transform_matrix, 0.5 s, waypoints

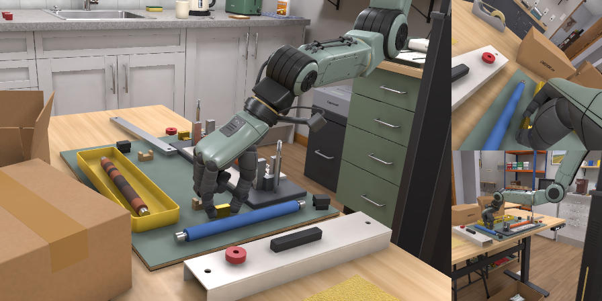R 563 345 29, 2 -6 -100, 95 32 0, 12, tips 20 34 149, 21 78 151, 8 52 90, -13 48 80. Base. Camera 714 1079 421, -19 -91 -36, -98 18 5
matrix: -0.317 0.948 0.016 0.563 0.947 0.318 -0.056 0.345 -0.058 -0.002 -0.998 0.029; gripper: 0.012; thumb: 0.020 0.034 0.149; index: 0.021 0.078 0.151; middle: 0.008 0.052 0.090; ring: -0.013 0.048 0.080
base: 0.000 0.000 0.000

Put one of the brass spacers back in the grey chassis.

matrix: -0.317 0.948 0.016 0.563 0.947 0.318 -0.056 0.345 -0.058 -0.003 -0.998 0.029; gripper: 0.000; thumb: 0.022 0.053 0.143; index: 0.024 0.060 0.144; middle: 0.008 0.052 0.083; ring: -0.013 0.048 0.074
base: 0.000 0.000 -0.001
